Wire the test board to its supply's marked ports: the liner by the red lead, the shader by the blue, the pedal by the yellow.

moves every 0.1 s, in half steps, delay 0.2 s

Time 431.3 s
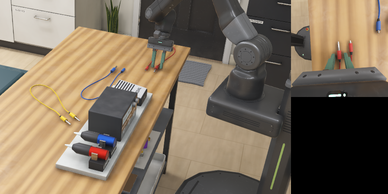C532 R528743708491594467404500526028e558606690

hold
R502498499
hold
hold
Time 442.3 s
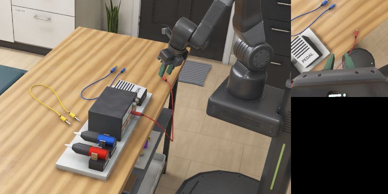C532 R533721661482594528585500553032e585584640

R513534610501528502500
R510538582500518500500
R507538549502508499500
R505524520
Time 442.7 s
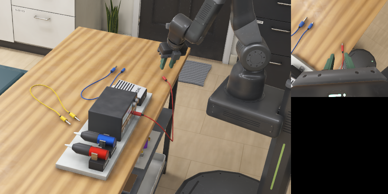C532 R536727680487594531593501538032e574588652

hold
hold
hold
R498516501500502500497
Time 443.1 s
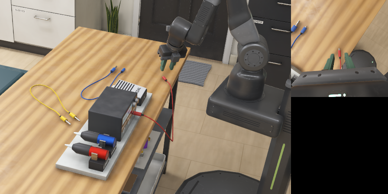C532 R536730683487594532593500537032e570589655

R498534501500502500496
R498548501
R502548499
R502540499
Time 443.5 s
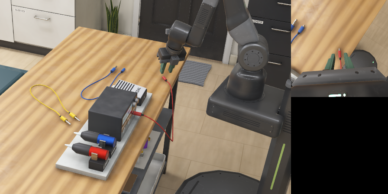C532 R536738683488594533593499536028e563594660

R502526499
R502514499
hold
hold
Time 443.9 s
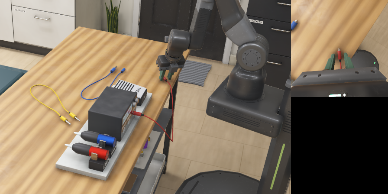C532 R536743683488594532593500536028e556599666

R500498500498500501472
hold
hold
hold
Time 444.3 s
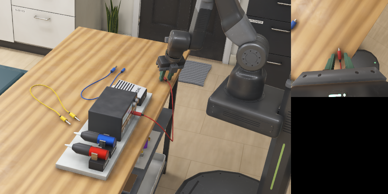C532 R536743683487594531593500536028e557599667

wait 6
R502498499
hold
hold
R502500499
hold
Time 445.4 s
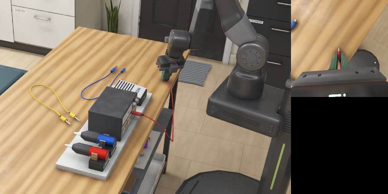C532 R536743682487594531593500536010e557598667

R502496499
R502474496
R503450494
R505436485502498499500
R509434479502496499500
R511434471
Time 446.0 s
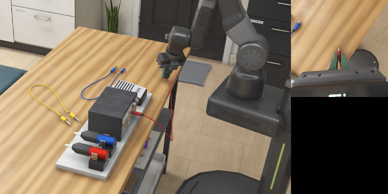C532 R536736682487594531593501537010e566592658

R515444443500492500500
R520458407500486500500
R517476386502480499500
R510492377499480498500
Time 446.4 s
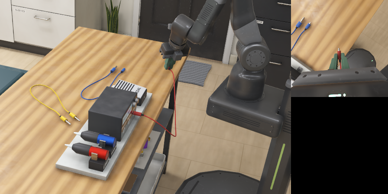C532 R538724672485594531591501541010e584584645

R497502375499480498500
R485504375497480499500
R479504376497480499500
R472502375498480501500
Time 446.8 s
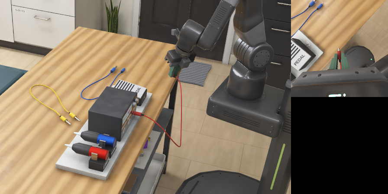C532 R539721646481594529584500554010e588584633

R467502378500480500500
R464502378500480500500
R462502379499480498500
R463502380497480499500
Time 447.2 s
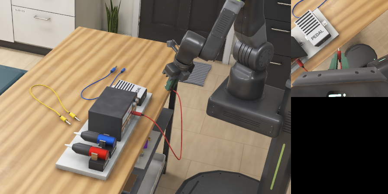C532 R533722616477594526574500567010e586587621

R463502380498480501500
R463502380498480501500
R463502380500480500500
R464500382500480500500
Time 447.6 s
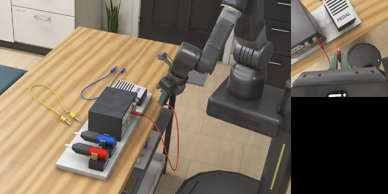C532 R525723590474594522563500578010e583592608

R466500381498480501500
R464500382498480501500
R463502380498482501500
R463502380498482501500
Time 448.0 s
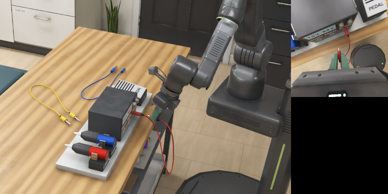C532 R518723568471594518553500585010e580600596

R466500381498480501500
R464500382500480500500
R459502390500480500500
R454506400498482501500
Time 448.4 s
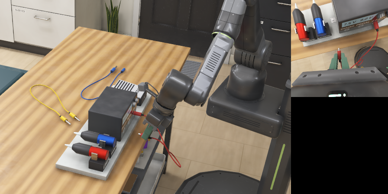C532 R511723542469594514540500592010e576610583

R445510432498488501500
R440514468497492499500
R442516496
R454512508498498501500
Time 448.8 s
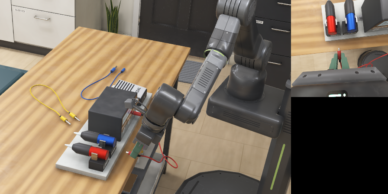C532 R498726523468594510530500596010e570622575

R473506509
R489502504
hold
hold
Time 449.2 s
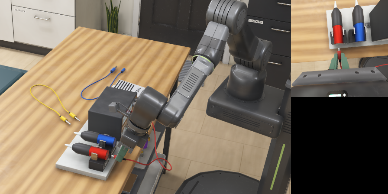C532 R492728524467594509529500596010e566625575

hold
hold
hold
R500496504
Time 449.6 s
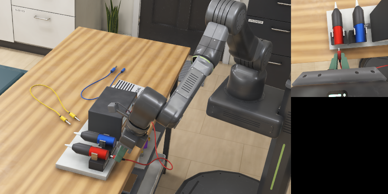C532 R492728524467594509529500596010e566625575

hold
hold
hold
R493502504
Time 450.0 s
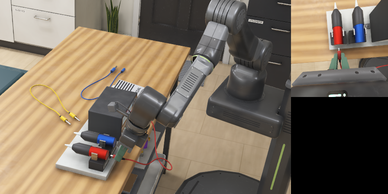C532 R492728524467594509529500596010e566625575

R484504509502500499500
R478502510
R480500509
R479498508
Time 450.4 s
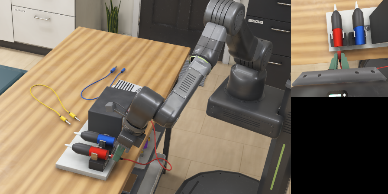C532 R489728525468594510529499596010e564626575

R475498510
hold
hold
R487498505
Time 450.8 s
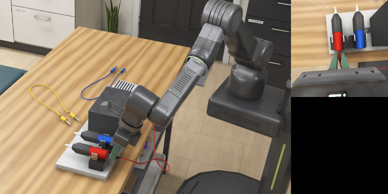C532 R487728526469595510529499596010e563627575

hold
R489498504
R497498502
R503500501
R505498501
R504498502
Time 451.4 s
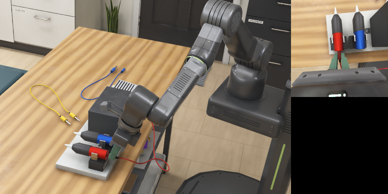C532 R487728526468594510529499596010e563627575

hold
hold
R504498502500500500518
hold
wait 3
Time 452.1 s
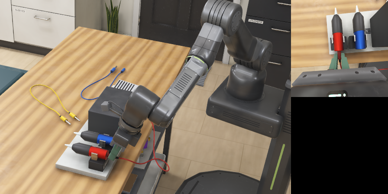C532 R487728526468594510528500596010e564626576

hold
hold
hold
R515478498
R531456501498502501504
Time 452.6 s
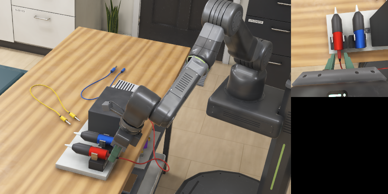C532 R487728526468594510528500596028e564626575

R535434528498510501500
R526428566501516502500
R509434599500522500500
R494446617500528500500
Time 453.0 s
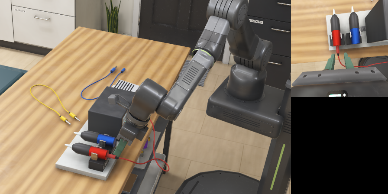C532 R493718529468594511533500594030e569616582

R487456625500532500500
R488460627502532499500
R489466629502534499500
R488472632500536500500
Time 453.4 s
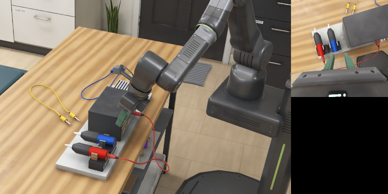C532 R492707554470594517551501586032e570604596

R488478632500538500500
R488482632500540500500
R488488632502542499500
R489494633502542499500
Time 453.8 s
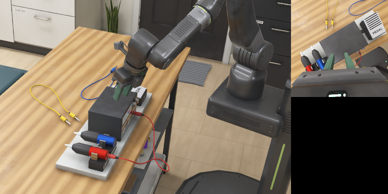C532 R489702581476594524572501569032e570598609

R491498632502544499500
R491498632501544502500
R490500631501544502500
R490502631500542500500
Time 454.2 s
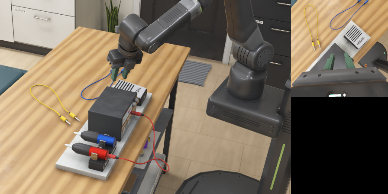C532 R486701613486594531592500540032e567595620

R490508631502542499500
R492512630502542499500
R490520626500538500500
R490526626501536502500
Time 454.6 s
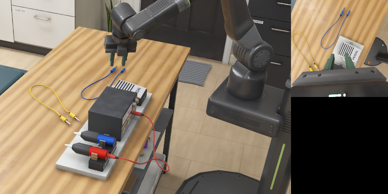C532 R484703640497594534600500509032e561596630

R490536623501534502500
R491544621501532502500
R491552616502528499500
R492556613502526499500
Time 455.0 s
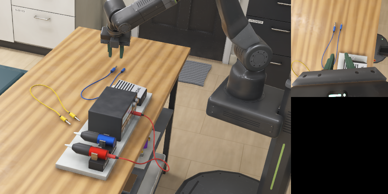C532 R482709663504594533599500487032e552600641

R491562604501522502500
R492566595501518502500
R497560566500510500500
R498546540500504500500
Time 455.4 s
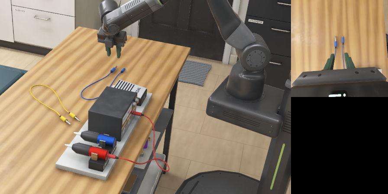C532 R479724689511594532594500467032e540609652

R501524518
R501506506501500502500
hold
hold
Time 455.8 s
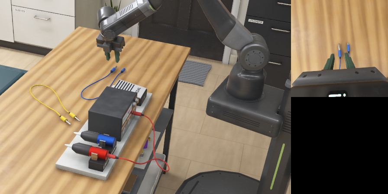C532 R478730694512594532594500465032e537613655

hold
hold
R503500498
hold
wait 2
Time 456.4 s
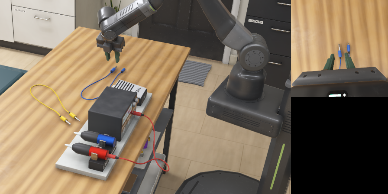C532 R479730694512594532594500465032e537613655

R503516501500500500497
R502534499
R502546499
R502546499
R503538501
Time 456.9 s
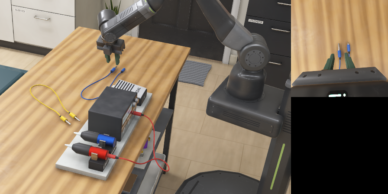C532 R478735694512594532594500465030e534617655

R503526501
R503512501
hold
hold
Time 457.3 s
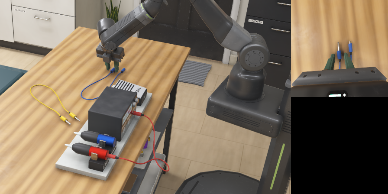C532 R479743694512594532594500465029e531620655

R501498502500500500471
hold
hold
hold
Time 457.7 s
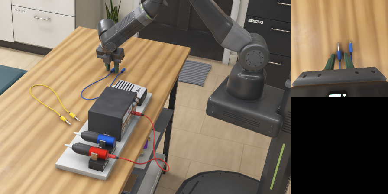C532 R478743694512594532594500465013e531620655

hold
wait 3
R501472497
R502442492
R514412485501496502500
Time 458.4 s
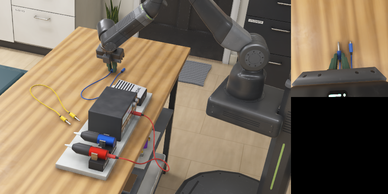C532 R478741694512594532594500465012e531619655

R534402476500490500500
R568422465500480500500
R599458459500472500500
R617484458500468500500
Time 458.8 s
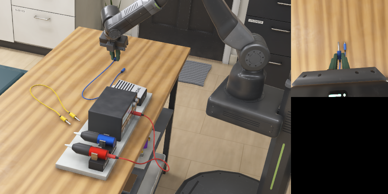C532 R485723689509594533596500473012e545605652

R620494456499468498500
R622498455499468498500
R621500453500466500500
R620500447500464500500
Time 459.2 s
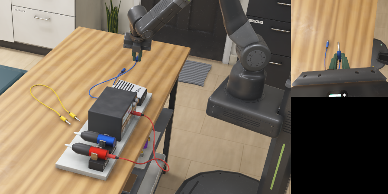C532 R513722678500594535600500500012e563593647

R613500440499464498500
R598502422499462498500
R580504406497458499500
R552506387497458499500
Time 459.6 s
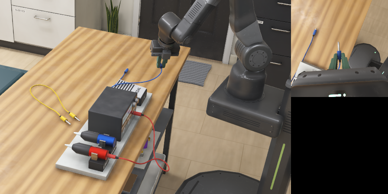C532 R536722664490594534596500528012e580586642

R526508377499458498500
R499508371499462498500
R480508369497464499500
R468508368497466499500
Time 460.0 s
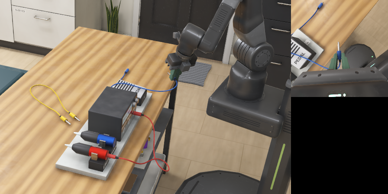C532 R540723638481594529584500555012e587585631

R466508369497466499500
R466508369499466498500
R465508368500466500500
R465508368498466501500
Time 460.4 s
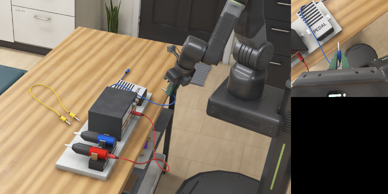C532 R534725614476594524570500572012e585588618

R466506369498466501500
R467506371497468499500
R467508371497468499500
R464510378500468500500
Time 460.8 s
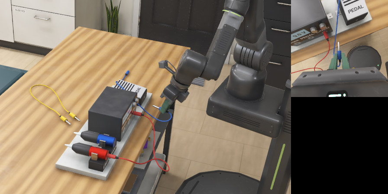C532 R527726586470594518550500586012e583594605

R457510389500470500500
R445514425498478501500
R438518464498486501500
R441516495498492501500
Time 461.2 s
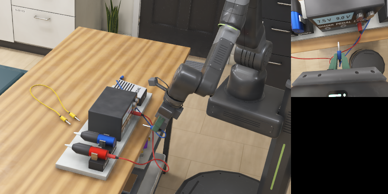C532 R518729563468594512531499595012e579601594

R454512508
R475506510
hold
hold
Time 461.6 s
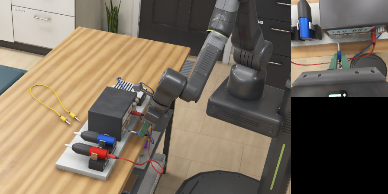C532 R509732563467594510528500596012e573605593

R501498502
hold
hold
R499500503
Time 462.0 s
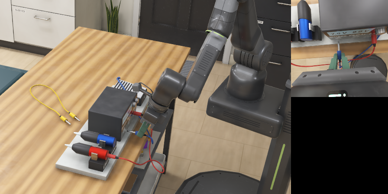C532 R509732563467594510528500596012e573605593

hold
R499498503
hold
hold
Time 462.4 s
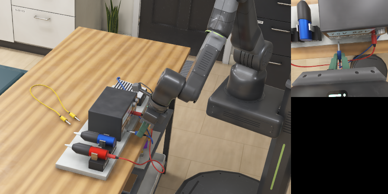C532 R508732563467594510528500596012e572605593

hold
R493500504499500498500
R485502506
R482502508
R482500508
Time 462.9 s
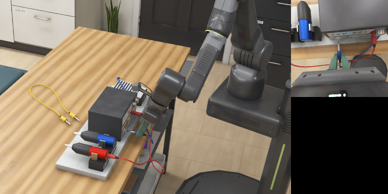C532 R507732563468594509528500596012e571606593

R483500507
R483500507
R481500507
R479498508
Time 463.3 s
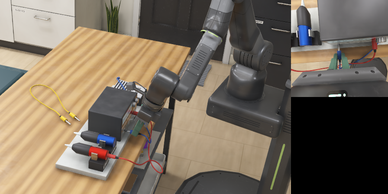C532 R503732565468594509528500596012e569606594

R479500508
R479500508
R473500509
R473500509
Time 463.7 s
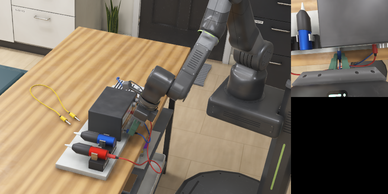C532 R501732565469594509528500596012e567607594

R481500507
hold
hold
R495500503
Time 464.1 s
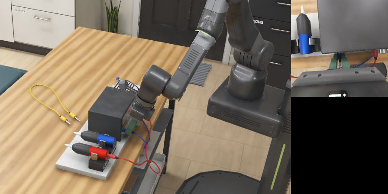C532 R499732566469595509528500596012e566608594

R504500500
R504500500
hold
hold
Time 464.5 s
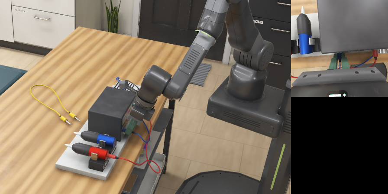C532 R499732566468594509528500596012e567607594

R504500502500500500516
hold
hold
hold
